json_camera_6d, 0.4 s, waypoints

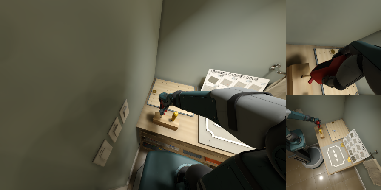R 136 66 688, 16 60 79, -35 -71 61, 35, tips 16 22 124, 21 73 125, 4 71 125. Base. Camera 816, 0 -62 -78
{"arm": {"position": [0.136, 0.066, 0.688], "rotation": [-0.922, 0.375, -0.100, -0.354, -0.709, 0.610], "gripper": 0.035, "thumb": [0.016, 0.022, 0.124], "index": [0.021, 0.073, 0.125], "middle": [0.004, 0.071, 0.125]}, "base": [0.000, 0.000, 0.000]}

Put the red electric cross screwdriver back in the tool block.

{"arm": {"position": [0.136, 0.069, 0.691], "rotation": [-0.922, 0.375, -0.096, -0.352, -0.710, 0.610], "gripper": 0.020, "thumb": [0.019, 0.062, 0.108], "index": [0.021, 0.046, 0.116], "middle": [0.005, 0.053, 0.119]}, "base": [0.000, 0.000, 0.000]}
